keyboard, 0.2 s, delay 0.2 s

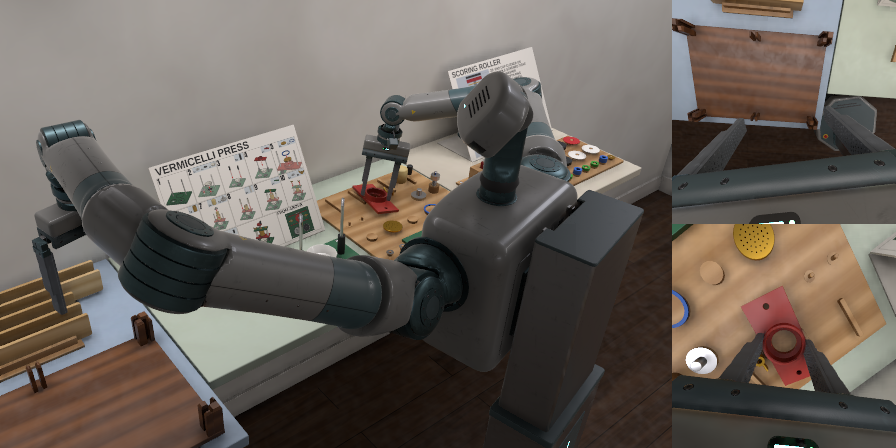R 146 1042 1728, -14 99 -7, -98 -13 13, 65. L -382 739 906, 0 100 0, 64 0 77, 128. Base. Camera 1080, 1 56 83, 100 -3 0

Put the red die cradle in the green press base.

R> a6 r31 s12 e3 l1 x9
